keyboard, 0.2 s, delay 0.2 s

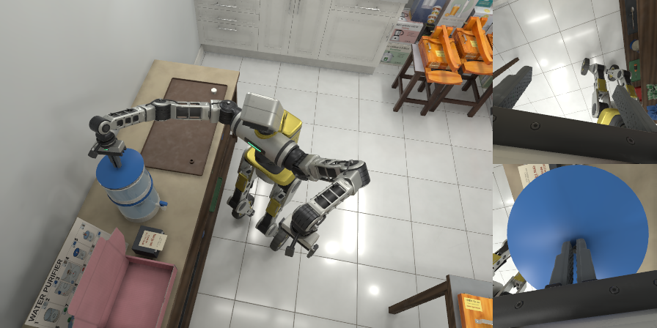R -528 1195 748, 4 97 -22, -99 7 14, 7. L 178 1083 373, 0 100 0, -75 0 66, 110. Base. Camera 1591, 1 85 53, 100 -1 0

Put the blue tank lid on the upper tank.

R> d1 f3 j2 x7
